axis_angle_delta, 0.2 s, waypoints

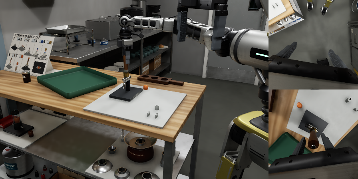R 247 -707 1065, 0 1 -100, 20 98 1, 54. L 404 8 1301, 0 0 -100, 0 100 0, 110. Base. Camera 811 452 1406, -43 -82 -37, -88 47 0

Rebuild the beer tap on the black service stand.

right position: 0.0 0.0 0.7; rotation: -0.86 -0.17 -0.47 0.2
left position: 0.0 0.0 0.0
base: 0.0 0.0 0.0
